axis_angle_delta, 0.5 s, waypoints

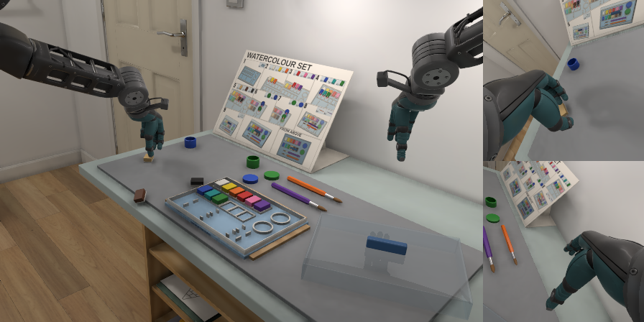R 286 -309 179, -1 0 -100, 99 14 -1, 96, tips 15 -12 123, 21 106 124, 4 106 125, -13 107 122. L 334 304 58, -1 0 -100, -98 -22 0, 37, tips 15 -21 124, 24 -73 125, 6 -73 126, -10 -40 66. Base. Camera -618 -257 507, 87 28 -41, 32 -95 3

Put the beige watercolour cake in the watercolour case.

left position: 1.8 3.0 -1.0; rotation: 0.03 0.00 1.00 3.5; gripper: 3.6; thumb: 0.0 0.0 0.0; index: 0.0 0.0 0.0; middle: 0.0 0.0 0.0; ring: 0.0 0.0 -0.1
base: 0.0 0.0 0.0
